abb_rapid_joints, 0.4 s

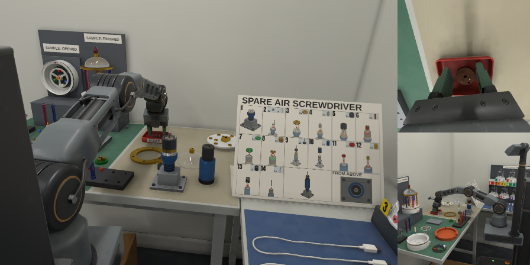R joints 12 63 46 4 54 168, 730 -128 32, 31 -1 -95, -3 -100 0, 48. Torso joints 386. Base. Camera -341 -247 447, 93 -5 -36, -4 -100 5
MoveAbsJ [11.7,62.7,45.5,3.8,54.2,168.0], vmax, fine, tool0;
g_MoveTo 47.8;
Set_torso [386.1];
Set_base [0.0,0.0,0.0];

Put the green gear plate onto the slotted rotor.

MoveAbsJ [9.9,50.3,62.4,4.1,51.6,165.7], vmax, fine, tool0;
g_MoveTo 53.8;
Set_base [-0.1,0.0,0.0];
